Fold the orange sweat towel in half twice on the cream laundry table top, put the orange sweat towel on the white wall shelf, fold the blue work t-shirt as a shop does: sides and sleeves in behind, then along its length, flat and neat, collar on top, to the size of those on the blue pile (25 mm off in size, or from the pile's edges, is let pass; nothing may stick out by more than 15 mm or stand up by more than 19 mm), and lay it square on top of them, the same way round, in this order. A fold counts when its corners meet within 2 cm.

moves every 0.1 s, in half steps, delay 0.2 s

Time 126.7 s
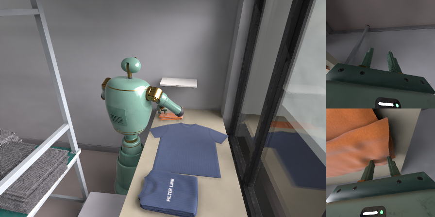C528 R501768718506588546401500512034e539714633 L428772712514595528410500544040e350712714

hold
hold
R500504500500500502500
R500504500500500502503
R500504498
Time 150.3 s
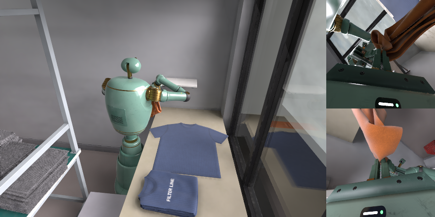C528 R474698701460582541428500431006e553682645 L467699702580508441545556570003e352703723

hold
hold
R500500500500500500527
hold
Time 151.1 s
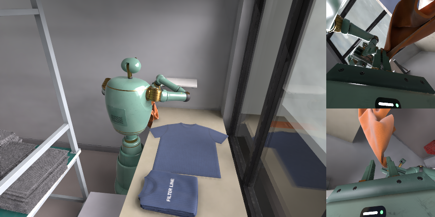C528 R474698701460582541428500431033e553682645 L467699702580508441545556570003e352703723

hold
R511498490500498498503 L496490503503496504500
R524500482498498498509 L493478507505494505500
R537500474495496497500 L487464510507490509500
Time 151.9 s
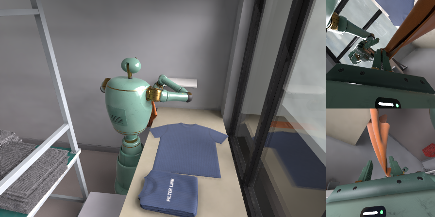C528 R482698696461584538430500429046e558680634 L464691704584519450534554577003e346691727

R514532488505496507505 L491444505526490512500e497420521
R513542490507496509500 L493444505528492512500
R511550492507496507503 L493444505528492512500
R507554493507496507500 L495442505528490512500
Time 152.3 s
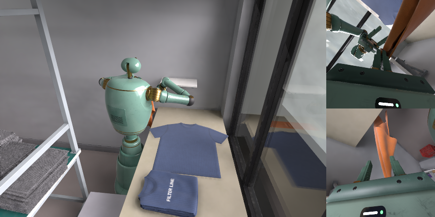C528 R486704693456581540433499426051e559687623 L462679706585536461523541588003e345674732

R503554493507496509500e488542447 L495440505526490512500
R501548496509496509500 L497436505524490513500
R499544496509496509500 L498430502520490513500
R499542496510498511500 L498426502516488516500
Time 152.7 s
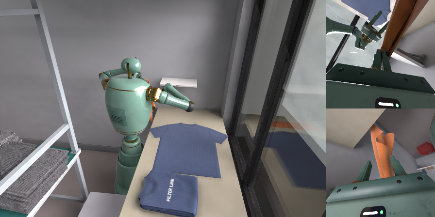C528 R487716691449575542435499424054e557695612 L461666707583550476513524596003e348660734

R497540496510498513500 L498424500512486516500
R498540498510496513500 L498420498512486514500
R498542498510496513500 L498414498512486514500
R498540498510496513500 L498410498510486515500
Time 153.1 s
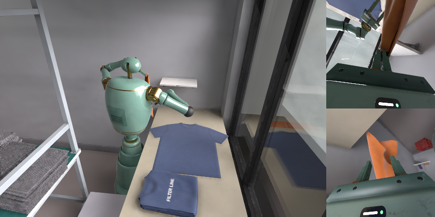C528 R487725691442567546438500422054e555700603 L461650708578562490502514599003e355642734

R498538498510498513500 L499410496510486515500
R498536498510498511500 L501416496510488515500
R498532498507498509500 L501424496510488513500
R498522500505498507500 L500442498507490509500
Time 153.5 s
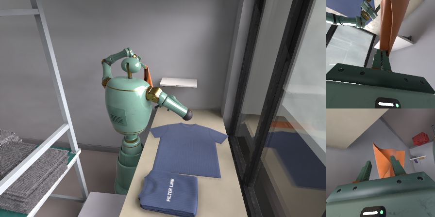C528 R486734690435558549440500420054e551705597 L460631708571570503491506599003e362624729

R498514500505498505500 L500460498505494505500
R498508500 L500480500
R500502500 L500494500
L500498500502500500500
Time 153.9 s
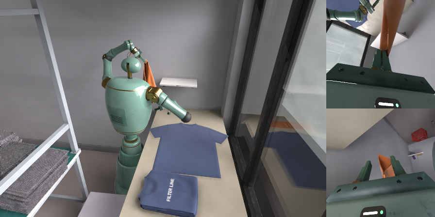C528 R486738690431553550441500419054e550707595 L461620707566574510485501599003e366616725

hold
hold
hold
L498500498
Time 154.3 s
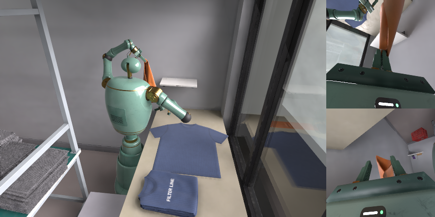C528 R486739690431553550441500419054e550707595 L461620707566574510485500599003e366615724

hold
hold
hold
hold
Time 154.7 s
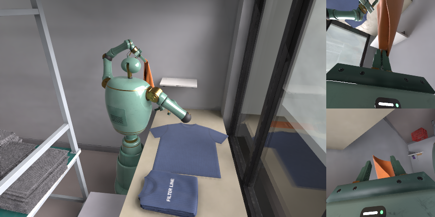C528 R486739690431553550441500419054e550707595 L460620707566574510485500599003e365615724

hold
hold
hold
hold
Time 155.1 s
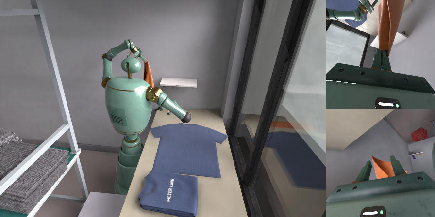C528 R486739690431553550441500419054e550707595 L460620707566574510485500599003e365615724

hold
hold
hold
hold
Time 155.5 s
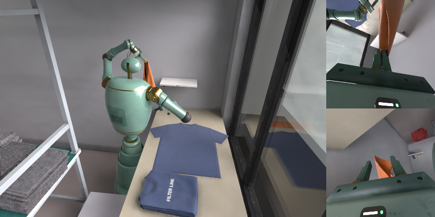C528 R486739690431553550441500419054e550707595 L460620707566574510485500599003e365615724

hold
hold
hold
hold
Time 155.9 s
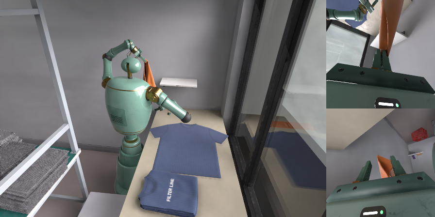C528 R486739690431553550441500419054e550707595 L460620707566574510485500599003e365615724

hold
hold
hold
hold
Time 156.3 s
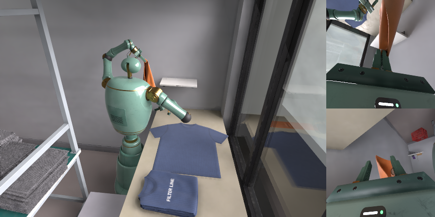C528 R486739690431553550441500419054e550707595 L460620707566574510485500599003e365615724

hold
hold
hold
hold
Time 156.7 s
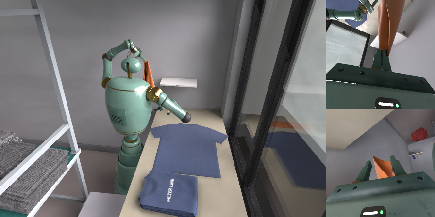C528 R486739690431553550441500419054e550707595 L460620707566574510485500599003e365615724

hold
hold
hold
hold
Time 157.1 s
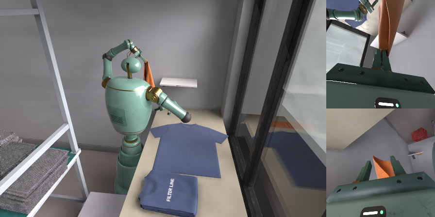C528 R486739690431553550441500419054e550707595 L460620707566574510485500599003e365615724

hold
hold
hold
hold
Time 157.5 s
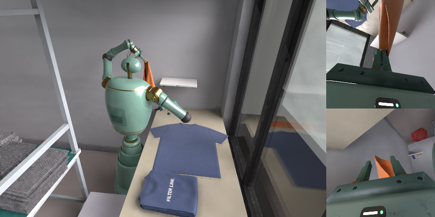C528 R486739690431553550441500419054e550707595 L460620707566574510485500599003e365615724

hold
hold
hold
hold
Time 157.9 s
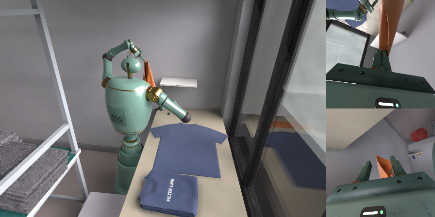C528 R486739690431553550441500419054e550707595 L460620707566574510485500599003e365615724

hold
hold
hold
hold
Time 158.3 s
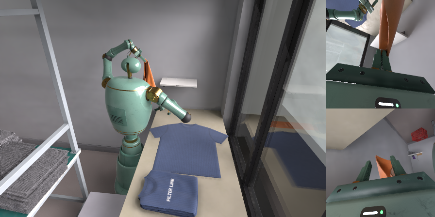C528 R486739690431553550441500419054e550707595 L460620707566574510485500599003e365615724

hold
hold
hold
hold
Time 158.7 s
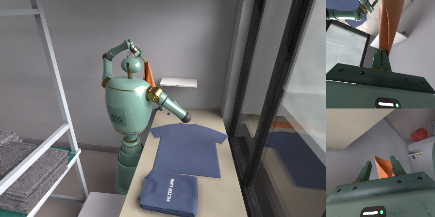C528 R486739690431553550441500419054e550707595 L460620707566574510485500599003e365615724

hold
hold
hold
hold
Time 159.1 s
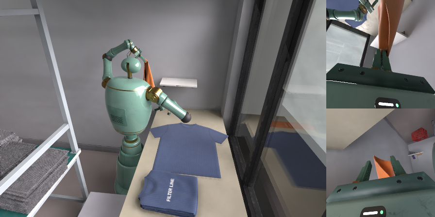C528 R486739690431553550441500419054e550707595 L460620707566574510485500599003e365615724

hold
hold
hold
hold
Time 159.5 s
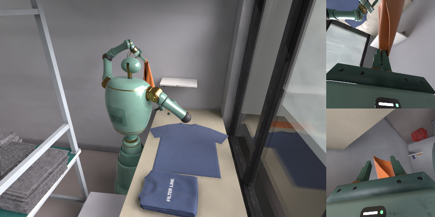C528 R486739690431553550441500419054e550707595 L460620707566574510485500599003e365615724

hold
hold
hold
hold
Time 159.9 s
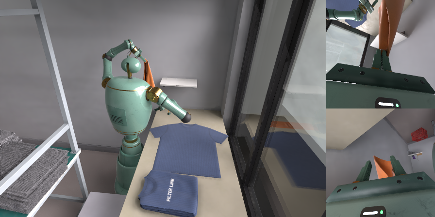C528 R486739690431553550441500419054e550707595 L460620707566574510485500599003e365615724

hold
hold
hold
hold
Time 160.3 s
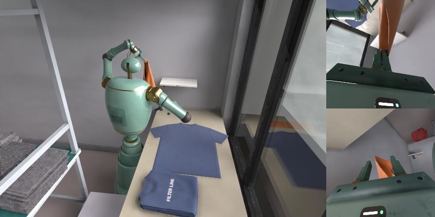C528 R486739690431553550441500419054e550707595 L460620707566574510485500599003e365615724

hold
hold
hold
R494496499500498502500
R490490497503498504497
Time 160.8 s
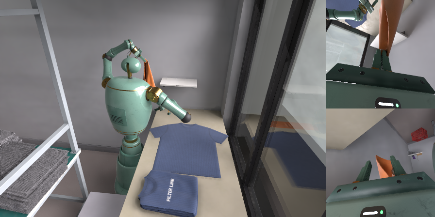C528 R486739690431553550441500419054e550707595 L460620707566574510485500599003e365615724

R483484496505496507500
R479478495508494511497
R475474494508494513500
R471472494510494513497
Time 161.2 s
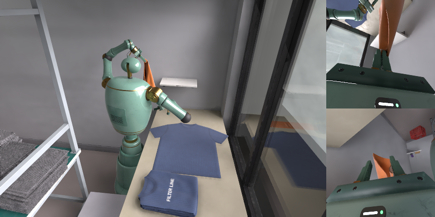C528 R483735690427547550444500417048e549707595 L460620707566574510485500599003e365615724

R473472494510494513500
R477476493508494511500
R483482496505496509500
R488486498503496508500
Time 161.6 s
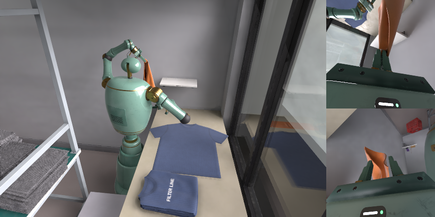C528 R477730689421537549447500415045e547709594 L460620707566574510485500599003e365615724

hold
R498498498
hold
hold
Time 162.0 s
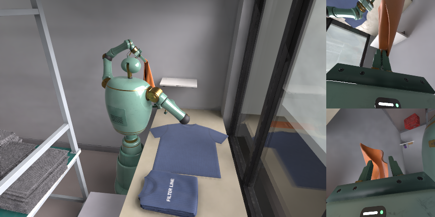C528 R476728688419534548449500414045e547710595 L460620707566574510485500599003e365615724

hold
hold
hold
hold
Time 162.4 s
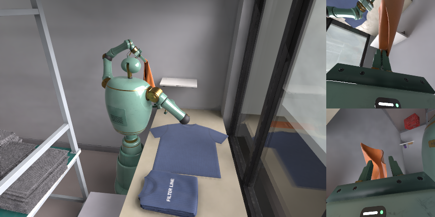C528 R476728688419534548449499414045e547710595 L460620707566574510485500599003e365615724

hold
hold
hold
hold
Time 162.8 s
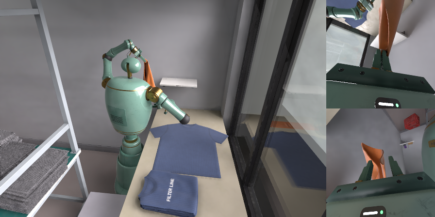C528 R476728688419534548449499414045e547710595 L460620707566574510485500599003e365615724

hold
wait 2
R498492500502504500500
R496486499502506502500
R492480499503508504500
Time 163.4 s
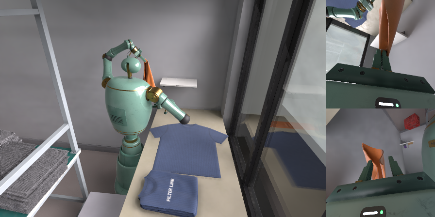C528 R476728688419534548448500414045e547710594 L460620707566574510485500599003e365615724

R490476501505512505500
R488472502505514507500
R486474502505516507500
R484480504505516507500
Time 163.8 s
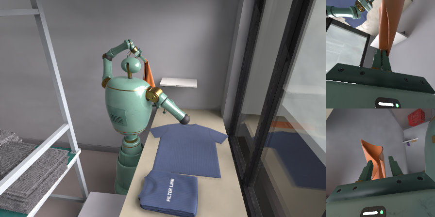C528 R474724689422530555442500419045e546710592 L460620707566574510485500599003e365615724

R482488505505514507496
R481494507503510504500
R479498511502504502497
R482502515
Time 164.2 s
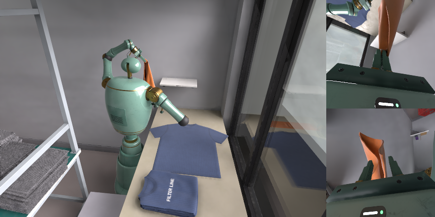C528 R471720690428525564434500425041e543713590 L460620707566574510485500599003e365615724

R484506516
R488506514
R491506509
R495504505
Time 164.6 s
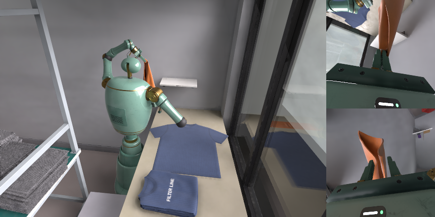C528 R467721693428524565433500426038e539718594 L460620707566574510485500599003e365615724

hold
hold
hold
R500498500500500500462
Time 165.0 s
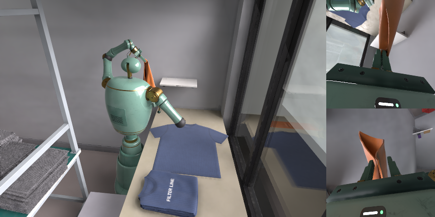C528 R466722694428524565433500426038e539719595 L460620707566574510485500599003e365615724

hold
hold
hold
hold
hold
